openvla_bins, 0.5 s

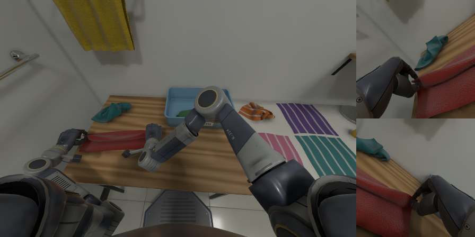R -141 75 662, -6 14 99, -7 -99 13, 0, tips 16 39 123, 16 57 125, 6 45 63, -10 43 56, -22 41 51. L -501 98 645, -6 12 99, 3 99 -12, 0, tips 14 -39 123, 16 -56 124, 6 -45 62, -10 -43 56, -22 -42 51. Base. Head 0 52. Camera 615, 0 -61 -79

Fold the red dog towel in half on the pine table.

128 130 134 128 128 128 0 128 128 128 128 128 128 128 128 128 128 128 128 128 128 128 128 129 133 128 128 128 0 128 128 128 128 128 128 128 128 128 128 128 128 128 128 128 128 128 128 128 128
